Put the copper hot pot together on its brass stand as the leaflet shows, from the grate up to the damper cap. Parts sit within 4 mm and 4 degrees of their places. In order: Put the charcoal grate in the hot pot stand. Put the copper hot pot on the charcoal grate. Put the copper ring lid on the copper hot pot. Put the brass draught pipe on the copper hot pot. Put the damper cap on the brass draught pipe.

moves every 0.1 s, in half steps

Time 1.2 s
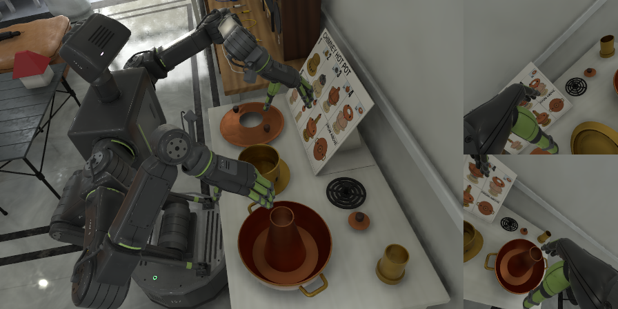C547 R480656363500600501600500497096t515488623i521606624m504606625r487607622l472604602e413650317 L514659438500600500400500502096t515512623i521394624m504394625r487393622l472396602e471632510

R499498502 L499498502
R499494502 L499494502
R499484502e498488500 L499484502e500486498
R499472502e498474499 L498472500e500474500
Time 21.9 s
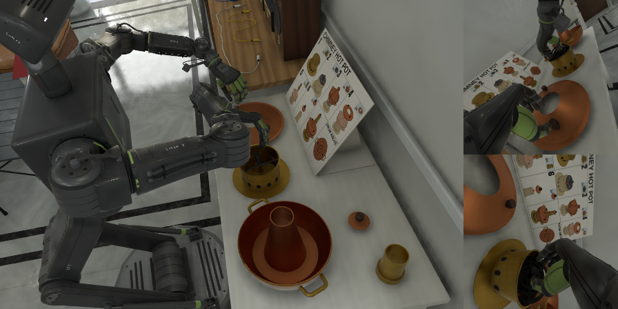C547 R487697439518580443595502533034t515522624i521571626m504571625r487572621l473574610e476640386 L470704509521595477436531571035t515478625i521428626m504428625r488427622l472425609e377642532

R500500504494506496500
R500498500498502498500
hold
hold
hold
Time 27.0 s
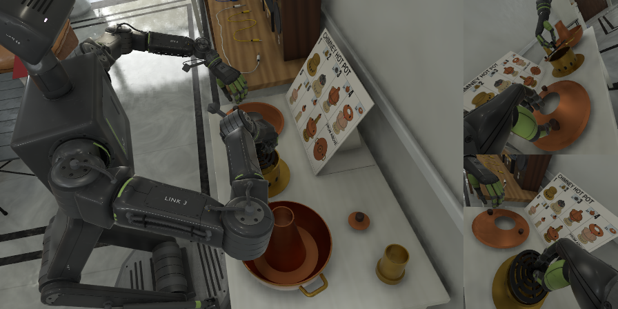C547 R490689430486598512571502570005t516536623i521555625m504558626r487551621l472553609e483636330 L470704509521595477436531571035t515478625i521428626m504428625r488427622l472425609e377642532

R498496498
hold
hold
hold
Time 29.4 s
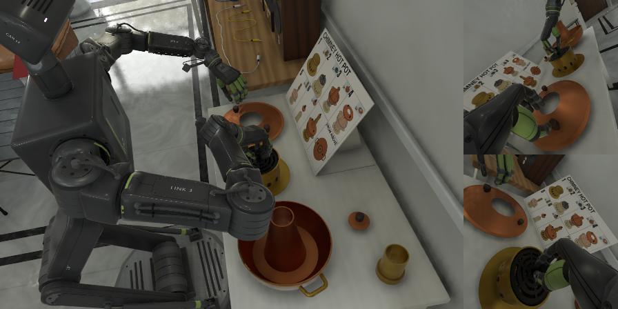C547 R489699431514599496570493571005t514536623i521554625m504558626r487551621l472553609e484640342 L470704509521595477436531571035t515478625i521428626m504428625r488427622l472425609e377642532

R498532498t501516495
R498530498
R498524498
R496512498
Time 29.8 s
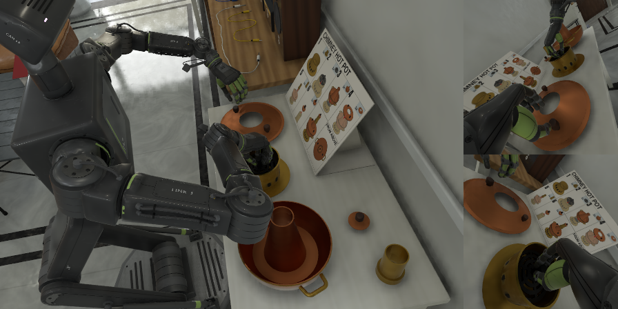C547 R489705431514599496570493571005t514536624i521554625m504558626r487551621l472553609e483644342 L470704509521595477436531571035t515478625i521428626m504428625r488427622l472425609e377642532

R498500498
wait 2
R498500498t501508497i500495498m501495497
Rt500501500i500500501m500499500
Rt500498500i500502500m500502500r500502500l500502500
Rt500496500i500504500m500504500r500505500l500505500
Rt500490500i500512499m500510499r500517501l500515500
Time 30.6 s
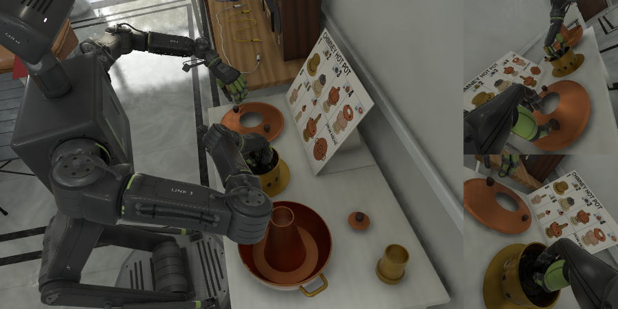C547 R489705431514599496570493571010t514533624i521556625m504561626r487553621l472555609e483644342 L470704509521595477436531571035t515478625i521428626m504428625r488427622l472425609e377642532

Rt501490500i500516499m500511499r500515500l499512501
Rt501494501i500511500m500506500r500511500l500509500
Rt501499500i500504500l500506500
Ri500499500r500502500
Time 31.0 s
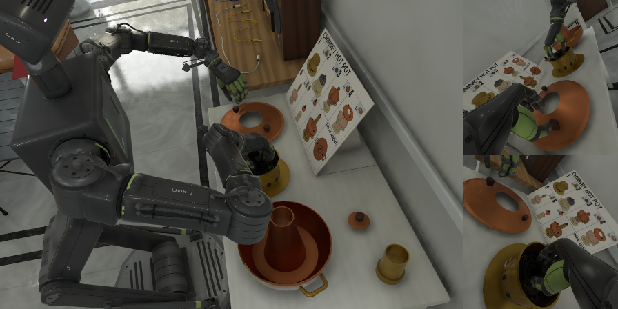C547 R489706431514599496570493571031t515524625i521570625m504570626r487568622l472569609e483644342 L470704509521595477436531571035t515478625i521428626m504428625r488427622l472425609e377642532

hold
hold
hold
R500486498t500487500i500512500m500512499r500513500l500513500
R500470496t500477500i500522500m500522499r500522500l500520499
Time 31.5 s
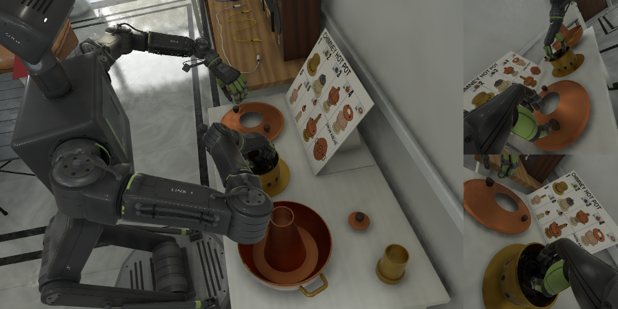C547 R489704431514599496570493571043t515518624i521576625m504576625r487577622l472579610e483644342 L470704509521595477436531571035t515478625i521428626m504428625r488427622l472425609e377642532

R501452488m500519500l501516499
R503436476502500502500r500510500
R511432451502500504500i500503500
R514436427502500506500r500501500l500502499
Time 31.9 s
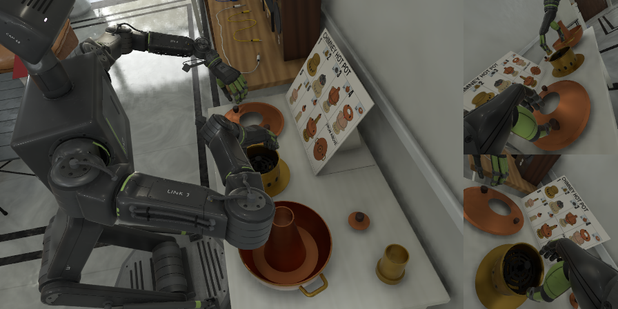C547 R490691424512599497570493571074t515502624i521591625m503591625r487591622l473591608e484636335 L470704509521595477436531571035t515478625i521428626m504428625r488427622l472425609e377642532

R515438413502502506500
R515442411502502506500
R515444411502502506500l500501500
R515446411500500506500
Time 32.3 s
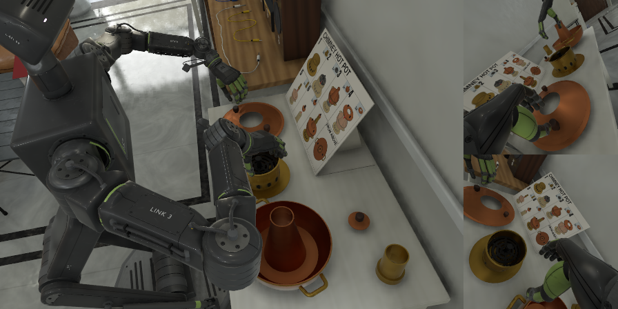C547 R494679405508600498571495570074t515502624i521591625m503591625r487592622l472594608e479627314 L470704509521595477436531571035t515478625i521428626m504428625r488427622l472425609e377642532

R517450409500500506500
R518454405502502506500
R516460403502502506500
R516466403502502506500
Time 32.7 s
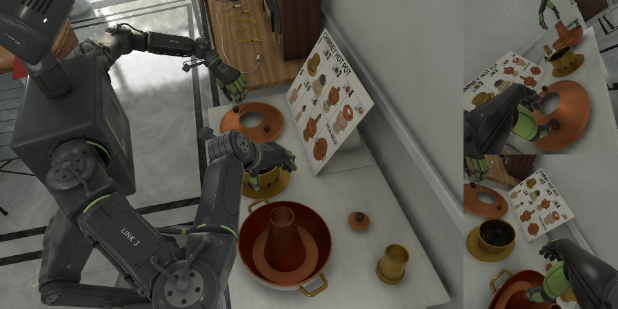C547 R498669384504600499572498569074t515502624i521591625m503591625r487592622l472593608e465620294 L470704509521595477436531571035t515478625i521428626m504428625r488427622l472425609e377642532

R518472401
R518482403500502504500
R515492413500502506500
R510500430
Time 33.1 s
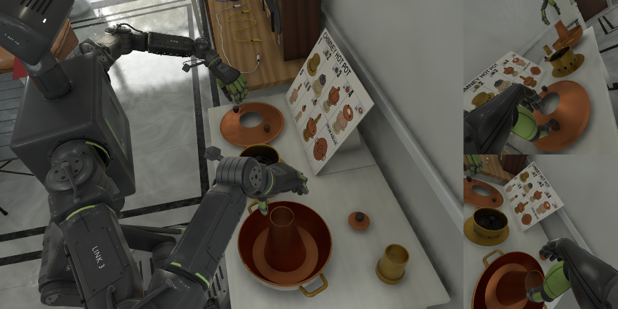C547 R501666365501600500573500568074t515502624i521591625m503591625r487592622l472593608e449619281 L470704509521595477436531571035t515478625i521428626m504428625r488427622l472425609e377642532

R506502458500500502500
R503502482
R500500494500500502500
hold
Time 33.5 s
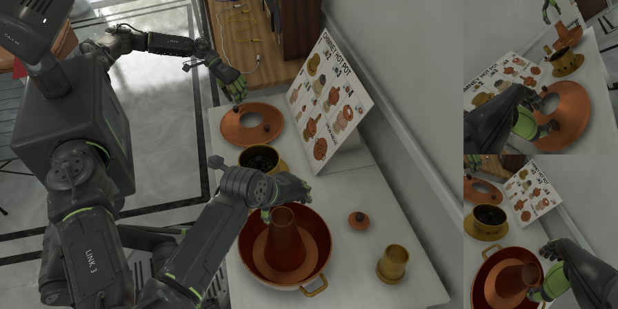C547 R502667361499600500573500569074t515502624i521591625m503591625r487592622l472593608e444619279 L470704509521595477436531571035t515478625i521428626m504428625r488427622l472425609e377642532

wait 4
R498500502
hold
hold
hold
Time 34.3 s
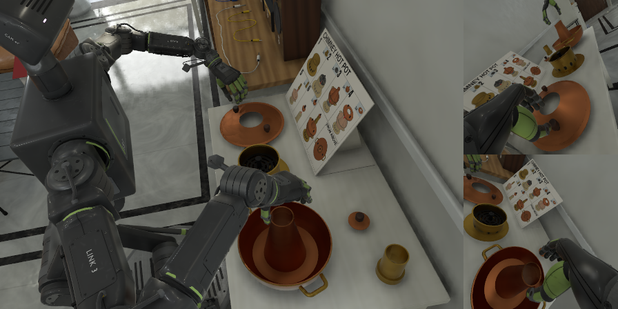C547 R502667361499600500573500569074t515502624i521591625m503591625r487592622l472593608e445619279 L470704509521595477436531571035t515478625i521428626m504428625r488427622l472425609e377642532

R498508498
R496520498
R496536498
R496548498
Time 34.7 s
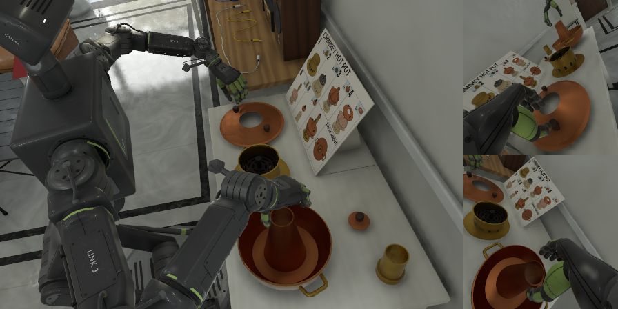C547 R502672361499600500573501569074t515502624i521591625m503591625r487592622l472593608e444620279 L470704509521595477436531571035t515478625i521428626m504428625r488427622l472425609e377642532

R498548498
R498542500
R498528500
R498514500
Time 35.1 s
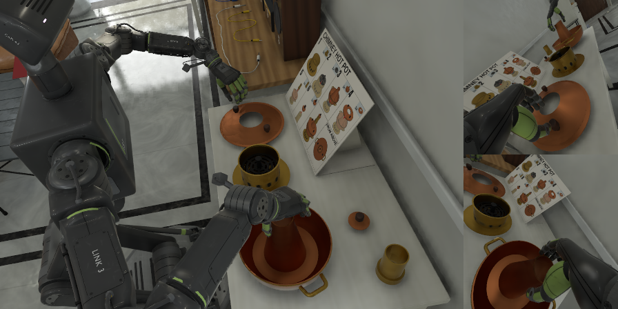C547 R501680361499600500573501569074t515502624i521591625m503591625r487592622l472593608e445622279 L470704509521595477436531571035t515478625i521428626m504428625r488427622l472425609e377642532

R498504500
hold
hold
hold
Rt500507500i500494500m501495500r500496500l500496501
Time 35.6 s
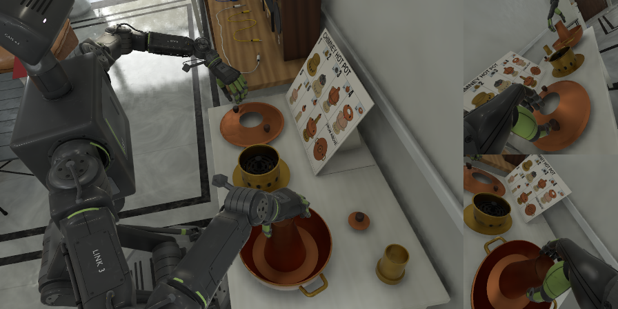C547 R501682361499600500573500568074t515502624i521591625m504591625r487591622l473593608e445622279 L470704509521595477436531571035t515478625i521428626m504428625r488427622l472425609e377642532

hold
Rt500506500i500494500m500495500r500496500l500494501
Rt500505500i500494500m500495500r500495500l500494500
Rt500505500i500494500m500495500r500495500l500494500
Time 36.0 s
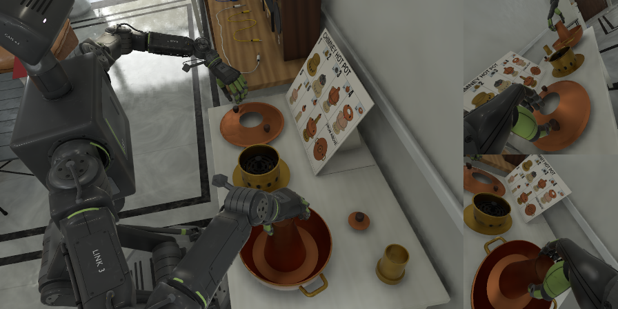C547 R501682361499600500573500568058t515511624i521582625m504584626r487585622l473584609e445622279 L470704509521595477436531571035t515478625i521428626m504428625r488427622l472425609e377642532

Rt500505500i500495500m500495500r500495500l500495500
Rt499500500i500495500m500495500r500495500l500494500
Rt500499500i500500501m500495500r500495500l500494500
Rt500501500m500499500r500493500
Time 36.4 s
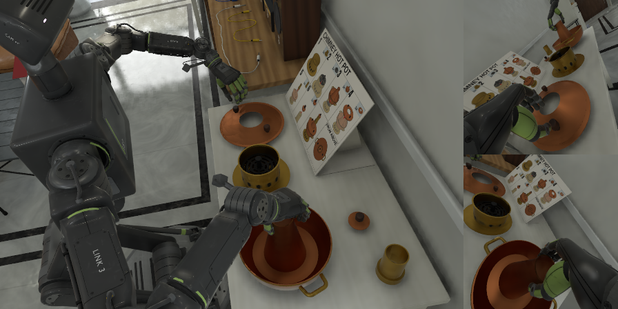C547 R501682361499600500573500568054t515511624i521580626m504579626r487579622l473577609e445622279 L470704509521595477436531571035t515478625i521428626m504428625r488427622l472425609e377642532

Rt501519498i500492499m500497499l500499500
Rt502536492i499482496m500492497
Rt504545485i499476494m500487496
Rt503543486
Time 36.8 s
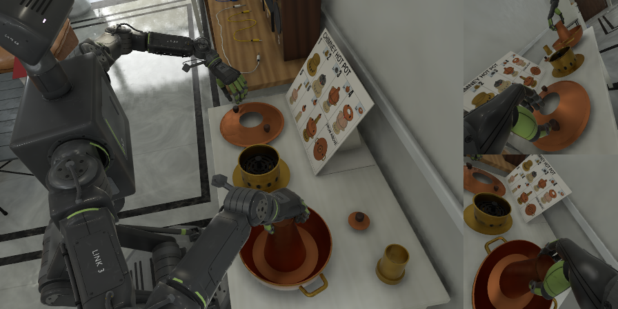C547 R501682361499600500573501568048t516516624i521579625m503580625r487574622l473576609e445622279 L470704509521595477436531571035t515478625i521428626m504428625r488427622l472425609e377642532

Rt503544485i499474494m501484497r500497500l500497500
hold
Rm501484496
hold
R502494498
R502488498t503544484m501484496r501494498
R502480502
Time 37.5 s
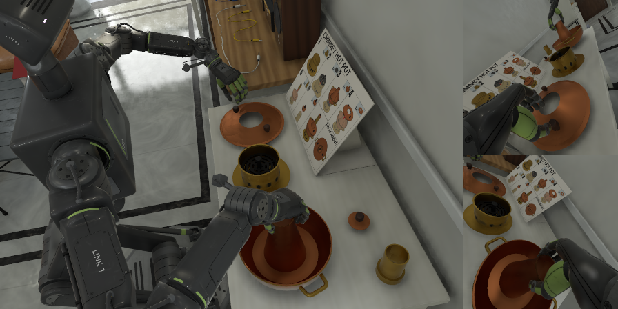C547 R501681361499600500573501568048t516516624i522578626m504580626r487571621l473574609e445622279 L470704509521595477436531571035t515478625i521428626m504428625r488427622l472425609e377642532

R500468508500502498500
R497452520
R494440532500504498500
R493426548500508498500
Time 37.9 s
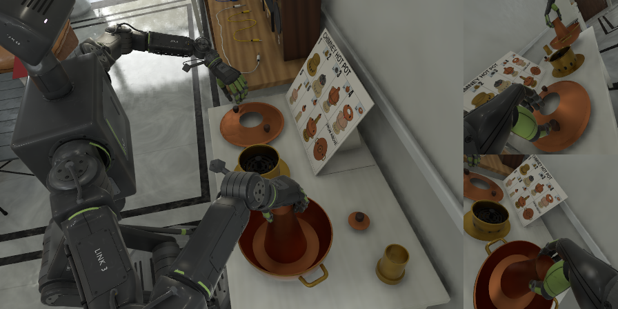C547 R501673365499600500575501566048t516516624i522578626m504580626r487571621l473574609e447621281 L470704509521595477436531571035t515478625i521428626m504428625r488427622l472425609e377642532

R490426564500510498500e552482533 Le502500500
R489430578500512498500e569478548
R487438585500512500500e577478559
R484442593500514500500e584474577
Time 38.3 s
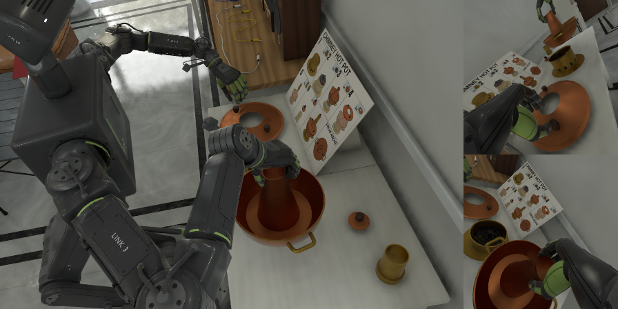C547 R498660383499600500580501560048t516516624i522578626m504580626r487571621l473574609e461617290 L470704509521595477436531571035t515478625i521428626m504428625r488427622l472425609e377642532

R484446597500514498500e583472589
R482452599500514498500e576466599
R482460601500512498500e568466606
R480472601500512498500e559474616
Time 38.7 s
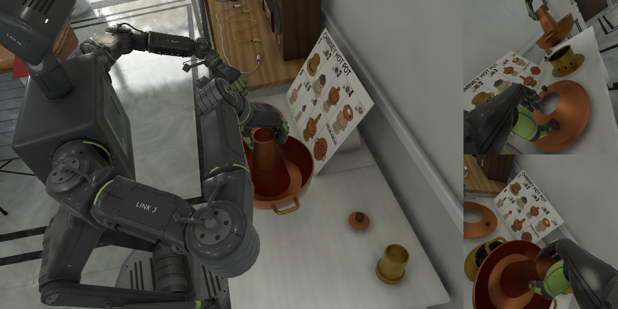C547 R495654402500600500585500552048t516516624i522578626m503580626r487571621l473574609e478611312 L470704509521595477436531571035t515478625i521428626m504428625r488427622l472425609e377642532

R480480599500514500500e549482617
R482486593502512500500e535484612
R483494583500510498500e524486600
R486498567500508498500e515492583
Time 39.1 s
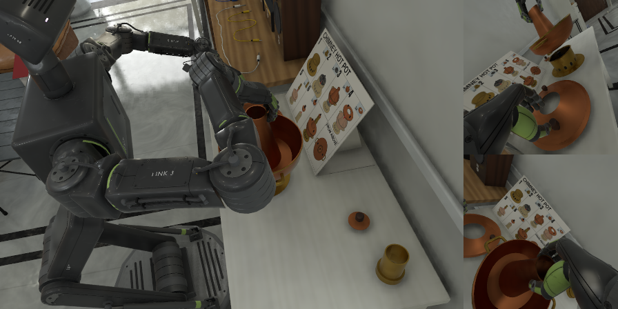C547 R491653425499600500590501544048t516516624i522578626m504580626r487571621l473574609e486608336 L470704509521595477436531571035t515478625i521428626m504428625r488427622l472425609e377642532

R489498549500508498500e508494563
R492496530e504496542
R495494514e501494522
R498492504t501543484m501483495
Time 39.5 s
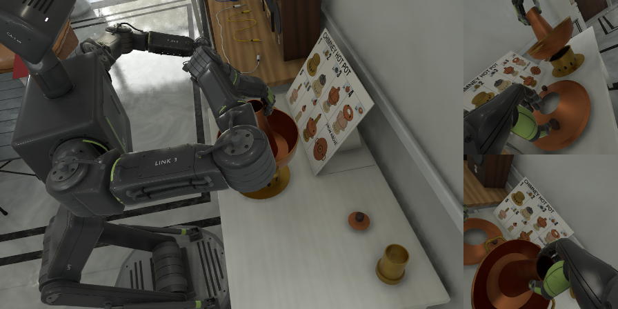C547 R490654431500600500591500541048t516516624i522578626m503580626r487571621l473574609e487608345 L470704509521595477436531571035t515478625i521428626m504428625r488427622l472425609e377642532

R498490500
hold
hold
R496490498
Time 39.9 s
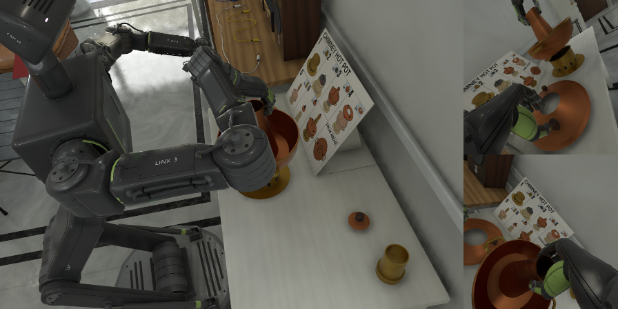C547 R490654431500600500591500541048t516516624i522578626m503580626r487571621l473574609e487608346 L470704509521595477436531571035t515478625i521428626m504428625r488427622l472425609e377642532

R496492498500502500500 L498498498
R496498498 L498502498
R494504500500502500500 L498508498
R492510500500502502500 L496520498
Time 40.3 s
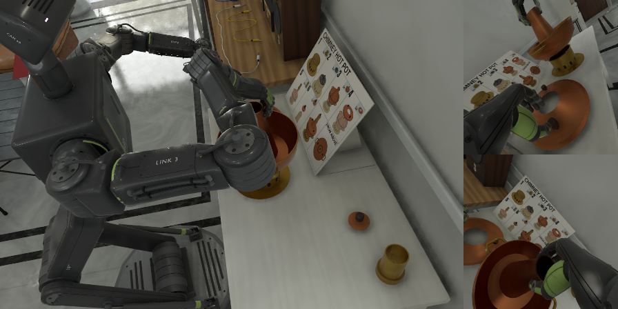C547 R489657432499600500592501540048t516516624i522578626m503580626r487571621l473574609e487608347 L470706509521595477436531571035t515478625i521428626m504428625r488427622l472425609e377643532

R492512500498504502500 L496530498500502500500
R496508500 L496534498
R498504498 L498534498
R498508498 L498530498
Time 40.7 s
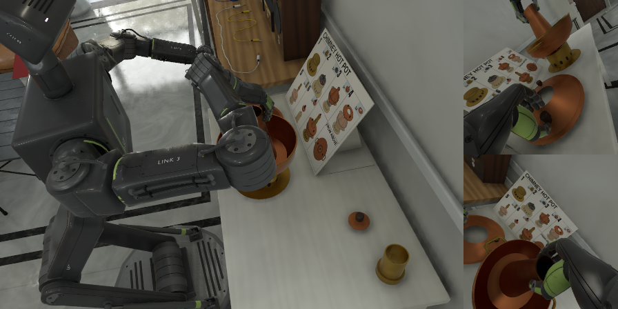C547 R489661432498600499592502538048t516516624i522578626m503580626r487572621l473574609e487610348 L470714509520595476437531571035t515478625i521428626m504428625r488427622l472425609e379647530

R496510496 L498522496
R496504498 L496512498
R498496498 L496504498
L498502498
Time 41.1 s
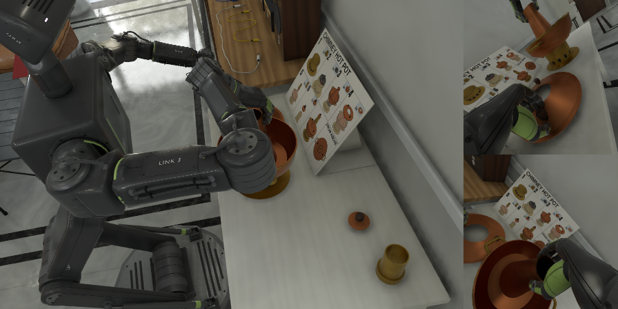C547 R489663432498600499592502538048t516516624i522578626m503580626r487572621l473574609e487612348 L470717509521595477437531571035t515478624i521428626m504428625r488427622l472425609e380649529

Lt500501500
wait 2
R498500498t499523495i499487498m501491498r500498500 Lt500496500i500506500m500505500r500505500l500505500
Rt500501500i500499500m500499500r500500501
Rt500498500i500502500m500502500r500502500l500502500 Lt500496500i500506500m500505500r500505500l500505500
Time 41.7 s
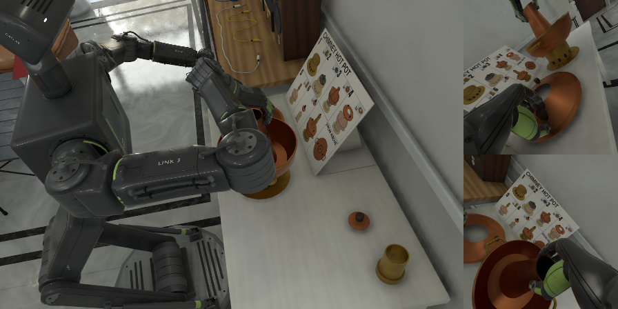C547 R489663432499600499592502538049t516515624i522578626m503580626r487572622l473574609e487612348 L470717510520595477437531571029t515477624i521432626m504432625r488431622l472429609e380649529

Rt500497500i500504500m500504500r500504500l500505500 Lt500495500i500506500m500505500r500505500l500505500
Rt500489499i500510499m500510499r500512500l500514500 Li500506500m500505500r500505500l500505500
Rt500488499i499511499m500511499r500515500l500513500 Lt500495500m500505500r500505500l500505500
Rt500494500i499504500m501504500r500511500l501507500 Lt500494500i500501499m500505500r500505500l500505500
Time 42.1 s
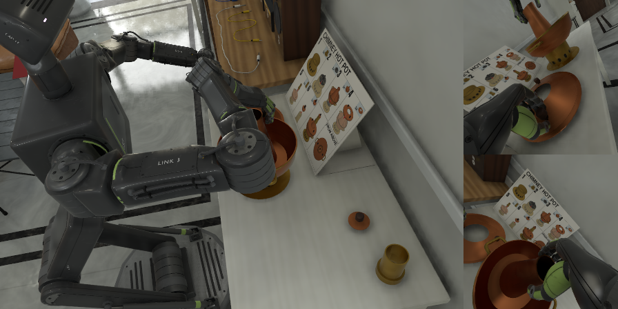C547 R489663432499600499592502538069t516505624i522588625m503590625r487584622l472587609e487612348 L470717509520595477437531571021t515474625i521437626m504438625r488437622l472435609e380649529

Rt499500500m501498500r500504500 Lt500494500m500505500r500505500l500505500
Rt499503500l500501500 Lt500494499m500501499r500505500l500505500
Rt500502500 Lt500493499m500500499r500505500l500505500
Rm500499500 Lt500496499m500502499r500503500l500502500
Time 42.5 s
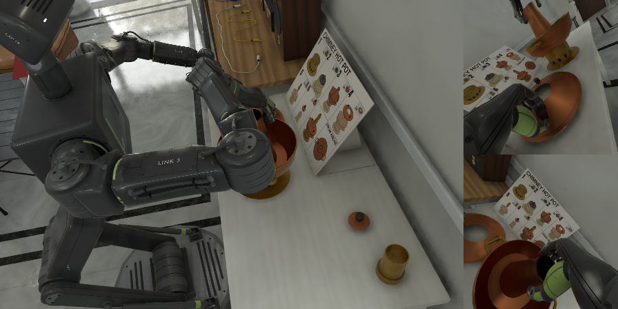C547 R489663432498600499592502538067t515506624i521587625m504588625r487588622l473589609e487612348 L470717510520595477437531571017t516470625i521436625m504439625r488443622l472442609e380649529

Lt500491498i500505499m500505499
Lt501486496i499508498m500507498
Lt501482494i499510497m500507497
hold
Li500510497l501501500
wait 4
R498498496
hold
hold
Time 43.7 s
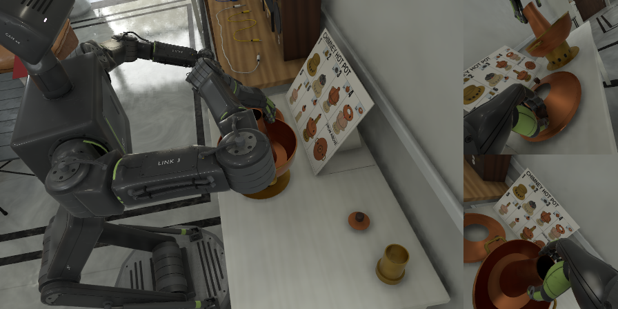C547 R489663432498600499592502538067t515506624i521587625m504588625r487588622l472590609e487612348 L470717510520595477437531571013t516467624i522437625m503441625r488444622l473443609e380649529

hold
R500488498t500497500i500504500m500504500r500504500l500504499 L498492496494500496500
R500476498 L496484498486500491500
R498458496 L496466500479500487500
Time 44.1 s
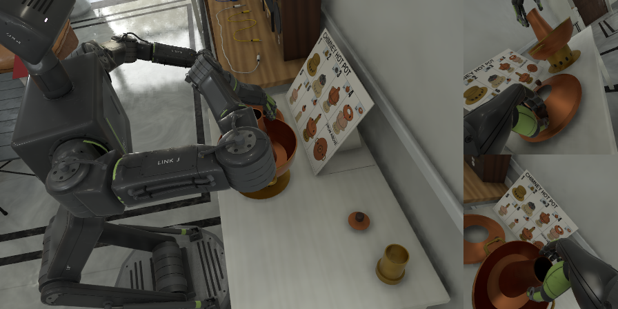C547 R489660432498600499592502538073t515503624i521591625m504591625r487591622l473591608e487611348 L469715509524593470438538569014t516467624i522437626m503440626r488444622l473443609e379650529

R500446494 L496450502473500484500
R509450484502502500500 L496426504481500489500i498512496m501507497
R522464469504506500500 L496410506490500493500
R539484448504510500500 L487412523496504496500
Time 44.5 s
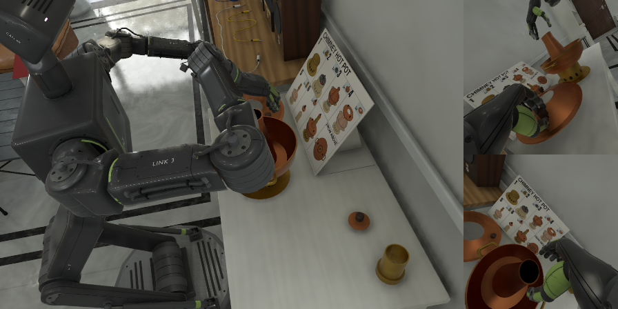C547 R493651428498600501593501536073t515503624i521591625m504591625r487591622l473591608e486606344 L469700510529587460441549564014t516467624i521435626m503440626r488444622l473443609e376646530

R550502433504512500500 L474430541498510498500
R556514427504512500500 L463432554498512498500t499485495i499512496
R558522427502512500500 L455426555498514498500
R558526429502512500500 L454414539498514498500
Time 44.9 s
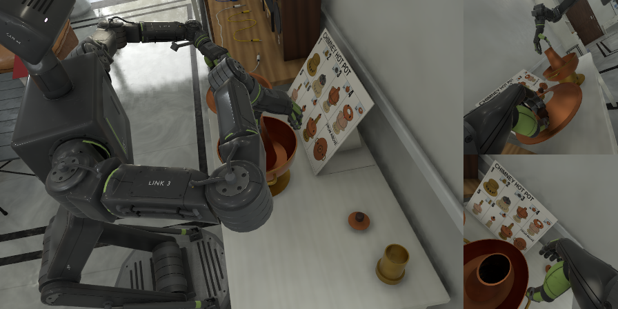C547 R505655413498600503596501527073t515503624i521591625m504591625r487591622l473591608e484610329 L460685522526587458448549570015t516467624i521435626m503440626r488444622l473443609e373637533

R556530429504512498500 L457404515498514500500i499513495
R554532429504512498500 L467400486498516500500
R554532429504512500500 L480400463498516498500
R556534429504512500500 L491406447496514498500
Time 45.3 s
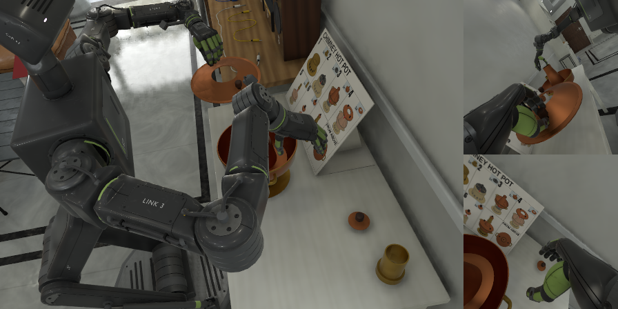C547 R516661400498600506598500519073t515503624i521591625m504591625r487592622l473591608e480615315 L454667519521587456455549574014t516467624i521435626m503440626r488444622l473443609e368626534

R556536429504514498500 L502412438496514500500
R556536431504514498500 L510416430498516500500
R554536433504512500500 L514422425498516498500
R554536431504512500500 L521428419496514498500
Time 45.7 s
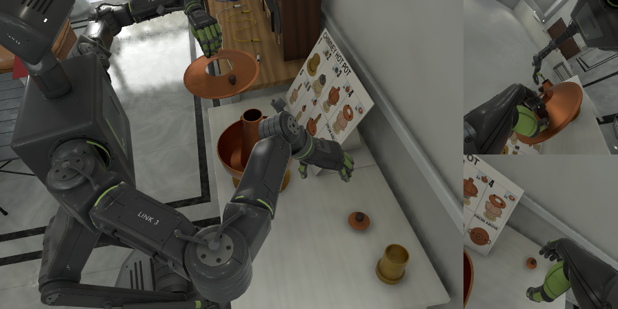C547 R531670384499600509600500509073t515503624i521591625m504591625r487592622l473591608e475620307 L457648502515587453464549580015t516467624i521435626m503440626r488444622l473443609e370627534

R554534431504512498500 L527434417496514498500
R556536431504512498500 L531438414498514498500
R556536431504514498500 L535446410498514498500t498485496i499513496
R554536431504514500500 L539456408496514500500
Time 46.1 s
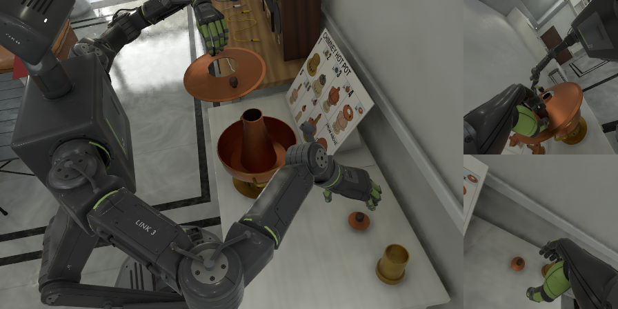C547 R543678369500599512600500499073t515503624i521591625m504591625r487592622l473591608e472624302 L464637484510587452473549583015t516468624i521435626m503440626r488444622l473443609e385634534

R554534431504512500500 L545466409496514500500
R554532433504512498500 L549478409498514498500
R556532433504512498500e500510502 L553492411498514498500
R554530433504512498500e504506506 L557510417496514498500
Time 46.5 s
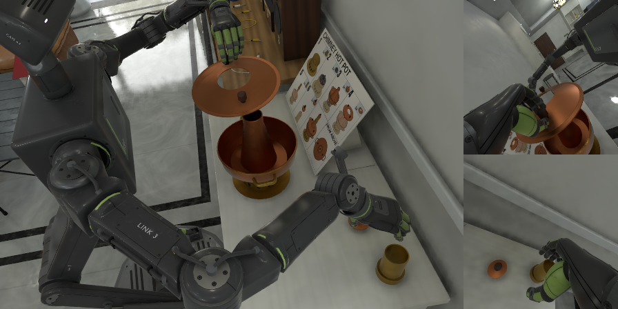C547 R556686354501599516600500490073t515503624i521591625m504591625r487592622l473591608e471626301 L476634464504587451482549585015t515468624i521435626m503440626r488444622l473443609e407638528

R552528435504512498500 L559526425496514498500
R545524445502512498500 L549534443498512498500
R535516458502508498500 L536532460498508498500
R520506475502506498500 L521520477496504498500
